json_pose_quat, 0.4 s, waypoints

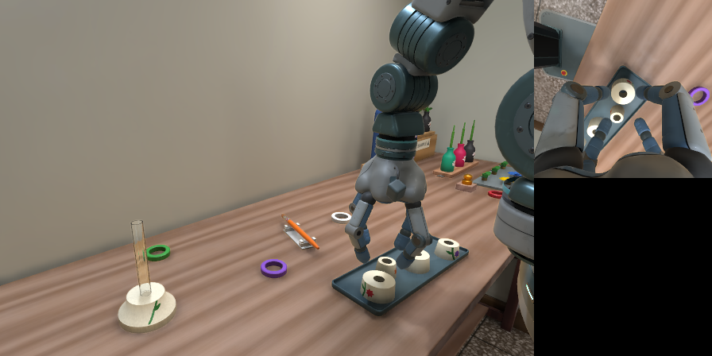R 362 0 94, 1 0 -100, 87 -50 0, 65, tips 0 -42 157, 42 0 158, 0 42 158, -42 0 158. Base. Camera 260 538 379, 50 -81 -30, -85 -53 0
{"arm": {"position": [0.362, 0.000, 0.094], "rotation": [0.000, -0.866, -0.501, -0.003], "gripper": 0.065, "thumb": [0.000, -0.042, 0.157], "index": [0.042, 0.000, 0.158], "middle": [0.000, 0.042, 0.158], "ring": [-0.042, 0.000, 0.158]}, "base": [0.000, 0.000, 0.000]}

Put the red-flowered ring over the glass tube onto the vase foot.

{"arm": {"position": [0.361, 0.004, 0.036], "rotation": [0.000, -0.866, -0.500, -0.002], "thumb": [0.000, -0.041, 0.157]}}
